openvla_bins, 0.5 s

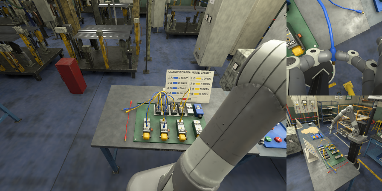R 574 201 736, 22 51 83, 85 32 -42, 5, tips 0 -17 157, 30 99 175, 0 11 160, -30 95 176. Base. Head -13 45. Camera 904, 0 -70 -71

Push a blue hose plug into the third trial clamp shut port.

98 131 171 151 189 159 0 128 128 128 128 128 128 128 128 128 128 128 128 128 128 128 128 128
